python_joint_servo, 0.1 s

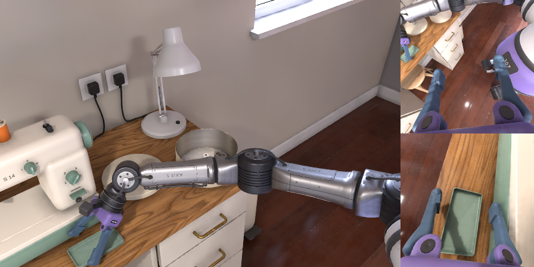R joints 81 25 -74 38 -77 55 -42, 775 -237 783, 50 49 -72, 70 -71 0, 98. L joints 77 30 -38 107 -66 89 -9, 394 52 1026, -15 -76 -63, -99 8 14, 100. Torso joints 39. Camera 424 331 1566, 8 -80 -59, -100 -9 -1
right.servo_j([1.412, 0.442, -1.289, 0.665, -1.349, 0.960, -0.726])
right.gripper.move(0.098)
left.servo_j([1.347, 0.529, -0.669, 1.865, -1.155, 1.554, -0.161])
left.gripper.move(0.100)
torso.move(0.039)

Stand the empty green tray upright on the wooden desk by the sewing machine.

right.servo_j([1.442, 0.571, -1.307, 0.916, -1.391, 0.921, -0.535])
right.gripper.move(0.100)
